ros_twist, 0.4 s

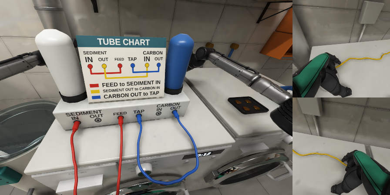R 737 -268 20, 1 49 -87, 98 -16 -8, 55, tips 15 -1 124, 15 95 125, 6 43 74, -10 40 66, -21 39 60. L 752 102 21, -6 -64 -77, -100 -1 9, 56, tips 15 1 124, 15 -95 125, 6 -44 74, -10 -40 66, -21 -40 59. Base. Camera 219 -19 320, 76 -19 -62, -20 -98 6

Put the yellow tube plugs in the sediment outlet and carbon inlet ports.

right_twist: {linear: {x: 0.028, y: -0.042, z: 0.033}, angular: {x: -0.42, y: -0.02, z: 0.12}}
right_gripper: {position: 0.030}
right_thumb: {thumb_x: 0.003, thumb_y: 0.039, thumb_z: -0.043}
right_index: {index_x: 0.002, index_y: -0.043, index_z: -0.046}
right_middle: {middle_x: 0.000, middle_y: 0.000, middle_z: 0.000}
right_ring: {ring_x: 0.000, ring_y: 0.000, ring_z: 0.000}
right_little: {little_x: 0.000, little_y: 0.000, little_z: 0.000}
left_twist: {linear: {x: 0.026, y: 0.031, z: 0.032}, angular: {x: 0.45, y: -0.06, z: -0.05}}
left_gripper: {position: 0.030}
left_thumb: {thumb_x: 0.000, thumb_y: -0.038, thumb_z: -0.044}
left_index: {index_x: 0.001, index_y: 0.044, index_z: -0.046}
left_middle: {middle_x: 0.000, middle_y: 0.000, middle_z: 0.000}
left_ring: {ring_x: 0.000, ring_y: 0.000, ring_z: 0.000}
left_little: {little_x: 0.000, little_y: 0.000, little_z: 0.000}
cmd_vel: {linear: {x: 0.000, y: 0.000}, angular: {z: 0.000}}
